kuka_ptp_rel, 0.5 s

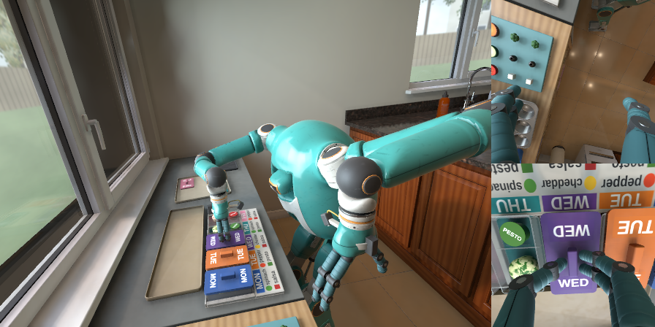R joints 96 31 -64 106 78 -97 15, 409 27 60, 0 2 -100, 23 97 2, 17, tips 0 -18 145, 12 17 146, -12 16 146. L joints 90 143 -73 130 -66 79 -168, 252 483 192, -1 2 -100, -100 -5 1, 126, tips 0 83 141, 12 -82 142, -12 -82 142. Torso joints 408. Base. Camera 551 765 604, -30 -89 -34, -93 35 -9

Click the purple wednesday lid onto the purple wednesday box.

R: GRIP(38.4)
R: SET_thumb({thumb_x 0.0, thumb_y -7.5, thumb_z 0.7})
R: SET_index({index_x 0.0, index_y 3.3, index_z 0.0})
R: SET_middle({middle_x 0.0, middle_y 3.3, middle_z 0.0})
